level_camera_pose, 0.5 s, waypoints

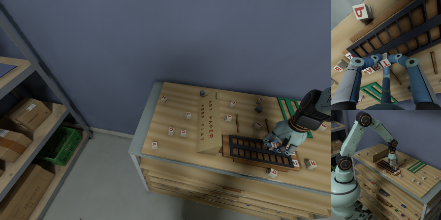R 437 573 273, 3 100 1, -30 0 96, 19, tips 0 -18 146, 13 8 145, -17 11 147. Base. Camera 1489, 0 78 62, 100 0 0
R609643318503600501470500596019t500500500i500500500m500500500 B500500500

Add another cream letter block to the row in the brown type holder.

R609643318503600501470500596029t500496500i504502500m496502500
